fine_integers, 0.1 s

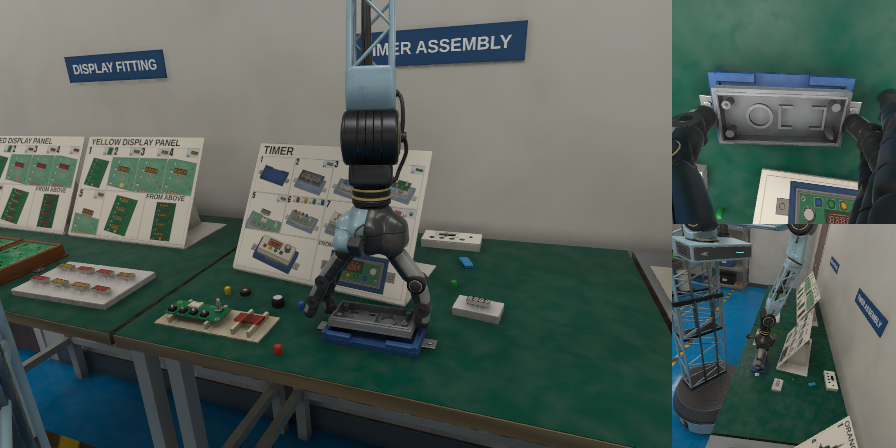R 447 93 832, -5 -5 -100, -62 79 0, 133, tips 0 -82 176, 30 99 175, 0 75 178, -30 99 175. Base. Camera 86 -453 1216, 46 82 -34, 86 -50 -5
44718,9274,83230,10073,-29061,384,13324,0,-8176,17581,3034,9916,17506,0,7478,17822,-3034,9914,17508,0,0,0

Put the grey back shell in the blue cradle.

44727,9288,82816,10077,-29063,394,11825,0,-7540,17721,3034,9904,17514,0,6494,17966,-3034,9902,17516,1,0,-1
